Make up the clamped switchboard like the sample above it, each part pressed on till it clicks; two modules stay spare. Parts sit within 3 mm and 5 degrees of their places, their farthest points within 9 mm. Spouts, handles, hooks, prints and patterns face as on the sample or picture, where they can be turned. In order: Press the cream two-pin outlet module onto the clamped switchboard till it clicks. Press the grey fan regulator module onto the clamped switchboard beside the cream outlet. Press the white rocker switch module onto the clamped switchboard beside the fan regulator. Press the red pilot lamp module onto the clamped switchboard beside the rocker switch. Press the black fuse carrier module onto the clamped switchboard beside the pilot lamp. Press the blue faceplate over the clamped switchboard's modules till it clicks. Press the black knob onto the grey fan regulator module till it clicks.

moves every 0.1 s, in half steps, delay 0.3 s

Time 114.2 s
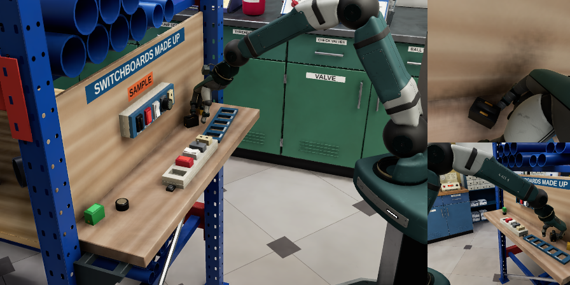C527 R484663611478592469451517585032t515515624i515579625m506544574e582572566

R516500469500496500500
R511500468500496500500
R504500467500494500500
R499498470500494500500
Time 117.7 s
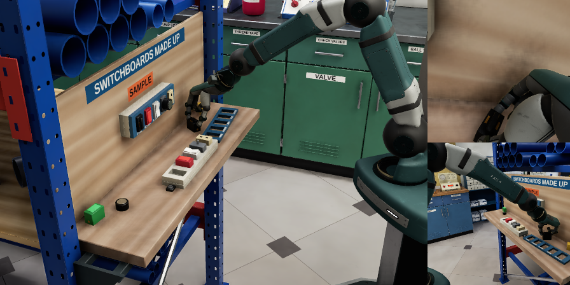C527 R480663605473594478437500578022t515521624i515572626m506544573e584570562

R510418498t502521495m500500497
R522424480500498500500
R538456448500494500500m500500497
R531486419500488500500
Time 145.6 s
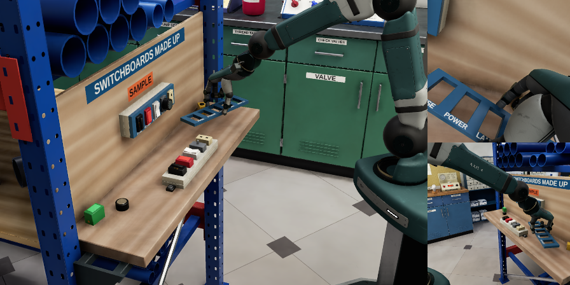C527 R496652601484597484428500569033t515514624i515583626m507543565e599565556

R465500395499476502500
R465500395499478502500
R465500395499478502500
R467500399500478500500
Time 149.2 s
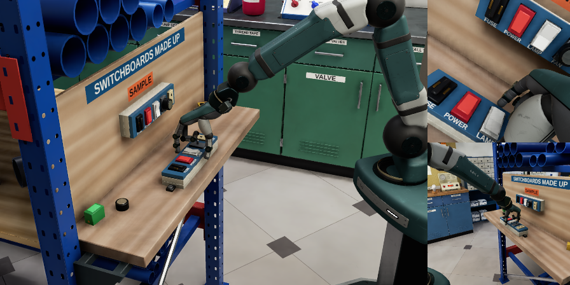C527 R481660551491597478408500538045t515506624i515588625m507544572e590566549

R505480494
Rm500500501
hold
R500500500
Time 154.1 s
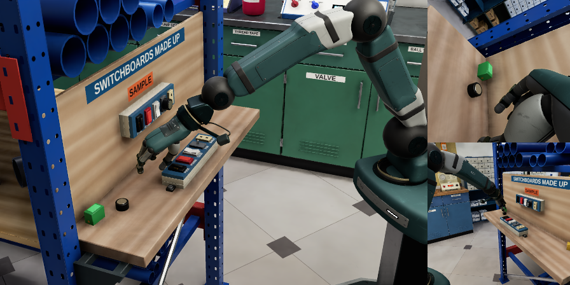C527 R458652517464590525420484443025t515519624i515575625m506544574e577572539

R470504467525474513500
R470506467524476515500
R470512467524476515500
R473520470522478514500
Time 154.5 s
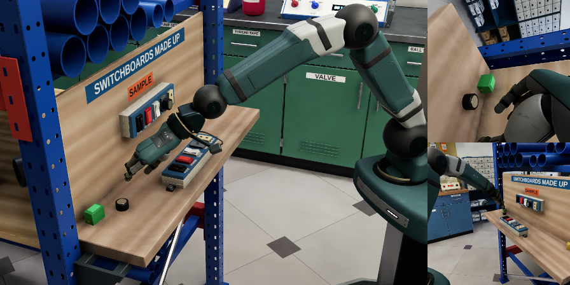C527 R451653511451581532434490426025t515519624i515575625m506544574e572575536

R481532479515486510500
R492540488506494505500
R498528496502498501500
R501510498
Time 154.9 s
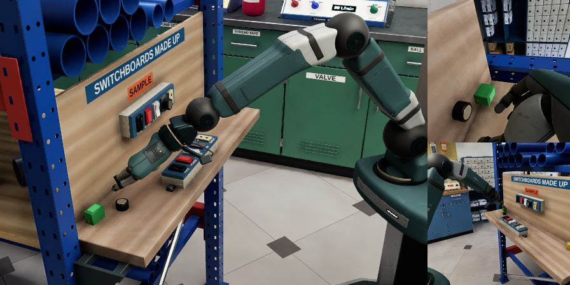C527 R444655504437569536448498414025t515519624i515575625m506544574e567580533

hold
hold
R501514498
R501526498
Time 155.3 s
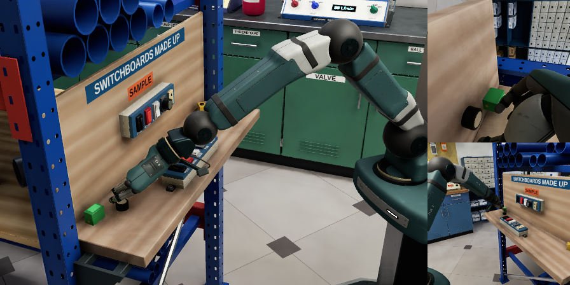C527 R443660503435566537451500413025t515519624i515575625m506544574e564582532

R501530498
R501526498
R500516500
R500506500
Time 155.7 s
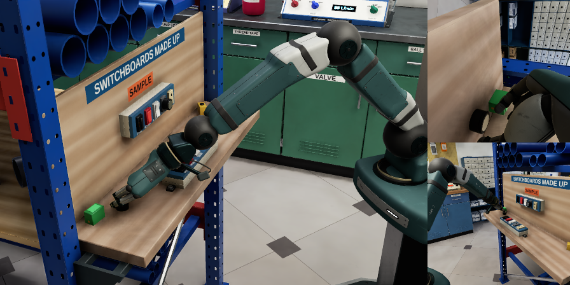C527 R443664502435567536451500413025t515519624i515575625m506544574e563583531

R500500500
hold
Rt500505500i500495500
hold
Rt500505500i500495500
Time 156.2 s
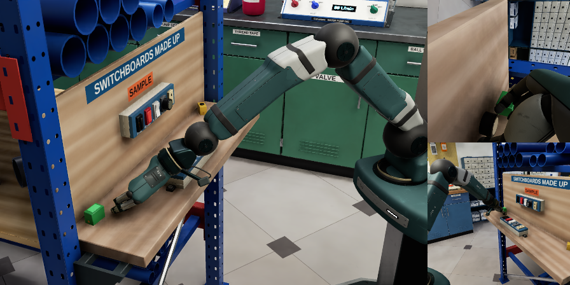C527 R443667502435567536451500413025t515519624i515575625m506544574e562584531

Rt500504500i500495500
Rt500504500i500495500
Ri500495500
Rt500501499i500497499
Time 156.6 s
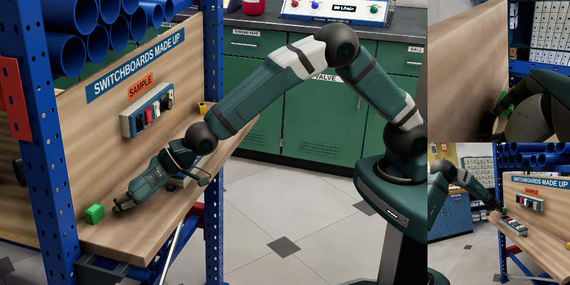C527 R443667502435567536451500413018t515524624i515570625m506544574e562584531

Rt500506499i501492498m500500498
Rt501512497i502488496m500500497
Rt501513497i502488497m500500497
R500496500t501514497i502488497m500500497
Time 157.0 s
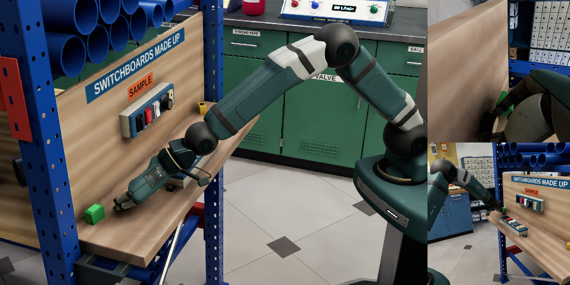C527 R443667502435567536451500413015t515525624i515567626m506544574e562584531

R500478500i501488497m500500497
R503456503t501513497m500500497
R515436520m500500497
R528428539502504501500
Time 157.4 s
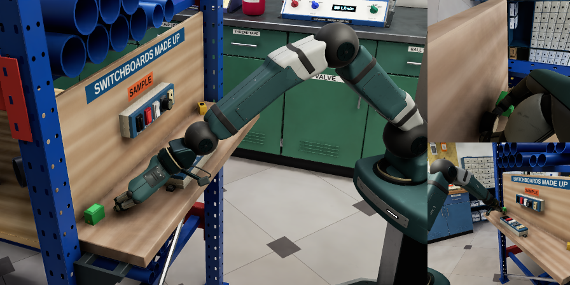C527 R443666502435567536451500413013t516526624i516566625m507544570e562584531

R545450564500508500500m500500497
R557478582501512498500
R563496590501512498500m500500497
R563500592500514500500
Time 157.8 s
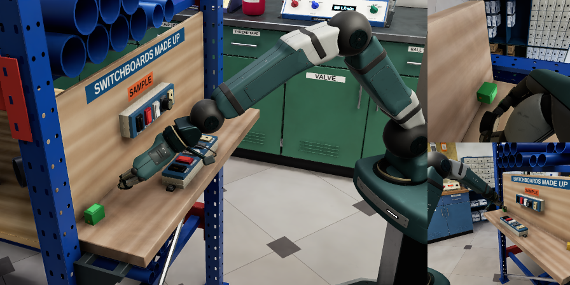C527 R447653508435566538449500414013t516527624i515566625m507544567e569578534

R563500592500516500500
R565502594500516497500t500512497m500501499
R565502594501516498500
R564500595500518500500
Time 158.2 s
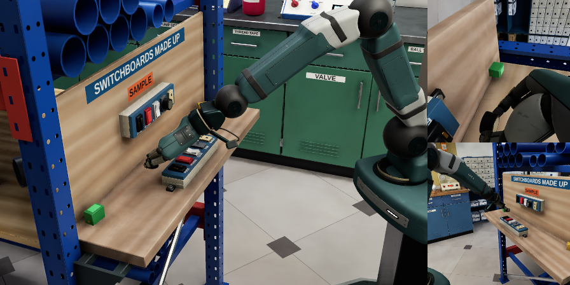C527 R461652526439566544442500419013t516527624i515566625m507544564e581570540

R562500594500518500500
R559502591501518498500
R549500575501516498500
R536500556500512497500
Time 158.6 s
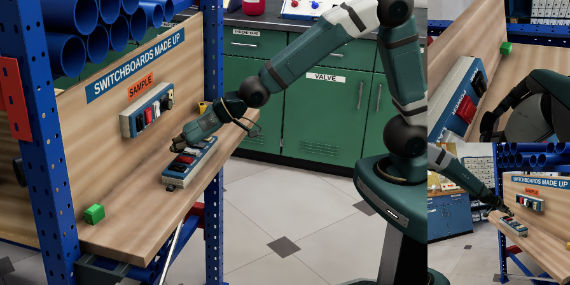C527 R475652545445566550432499426014t515527624i515566625m507545563e594565545

R519502534
R506500515500502500500
R500500506500502500500
hold
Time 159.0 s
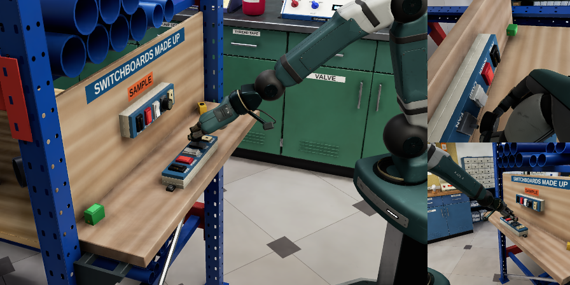C527 R485652559450567556426500433014t515527624i515566625m507545563e603563547

hold
R499504502501500493500
R499506502500500487500
R499506502499500489500
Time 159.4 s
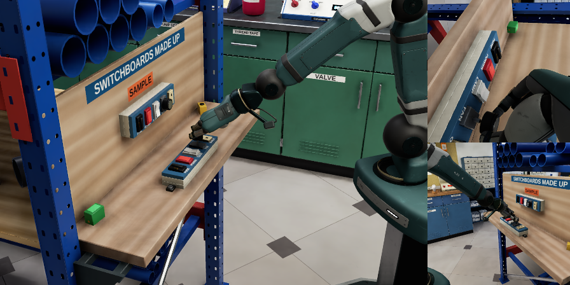C527 R485652560451567556425500434014t515527624i515566625m507545563e603563547

R500506500
R500508500
R500510500
R500512500
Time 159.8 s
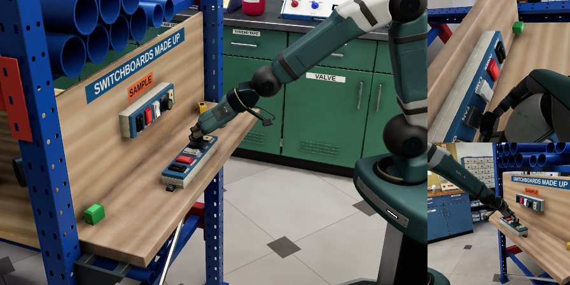C527 R485653560455570556425505434014t515527624i515566625m507545563e602564547

R500512500
R500508500
R500504500
hold
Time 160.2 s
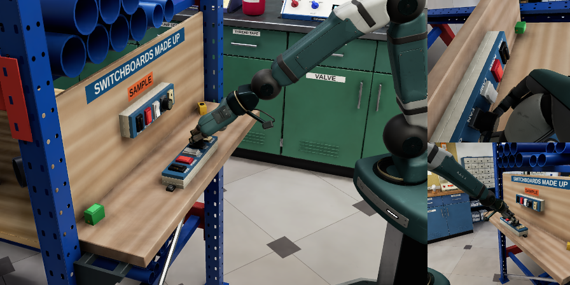C527 R485655560455570556425505434014t515527624i515566625m507545563e601564547

hold
Rt500506499i501493499
Rt501500500i500499500
Rt500498500i500502500
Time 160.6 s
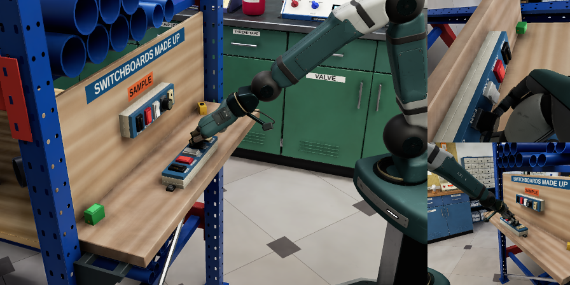C527 R485656560455570556425505434014t515527624i515566625m507545563e600564547

Rt500496500i500504500
Rt500494500i500507500m500499503
Rm500500506
Rt500497500m500500506
Rm500500506
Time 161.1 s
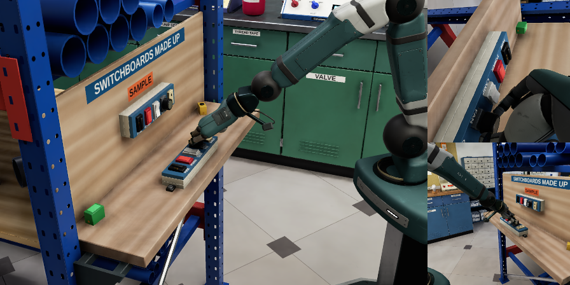C527 R485656560455570556425505434017t515524624i515569626m507545563e600564547

Rm500499505
Rm500499504
hold
hold
